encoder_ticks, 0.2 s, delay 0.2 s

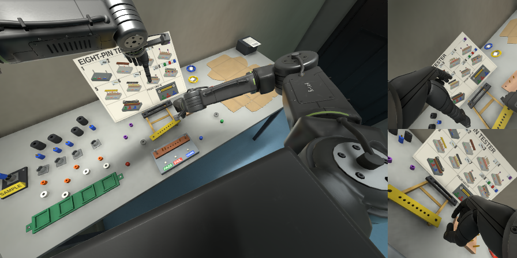R joints 78 45 -109 110 30 -53 80, 515 -132 890, 2 1 -100, 98 20 3, 6, tips 15 26 90, 15 53 92, 5 36 62, -8 34 56, -18 32 50. L joints 111 10 -106 89 74 -71 84, 567 -47 1121, 0 0 -100, -100 0 0, 81, tips 13 10 103, 18 -89 104, 3 -90 105, -11 -90 102, -24 -88 86. Torso joints 780. Base. Camera 117 -28 1434, 47 -21 -86, -40 -92 0
2937,2560,812,3305,2390,1440,2956,6,15,26,90,15,53,92,5,36,62,-8,34,56,-18,32,50,3316,2160,838,3056,2893,1236,2999,81,13,10,103,18,-89,104,3,-90,105,-11,-90,102,-24,-88,86,780,0,0,2048

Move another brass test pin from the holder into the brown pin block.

2964,2539,788,3054,2550,1594,2817,5,15,26,91,15,52,92,5,36,62,-8,33,56,-17,32,49,3316,2160,838,3056,2893,1236,3000,81,13,10,103,18,-89,104,3,-90,105,-11,-90,102,-24,-88,86,780,0,0,2048
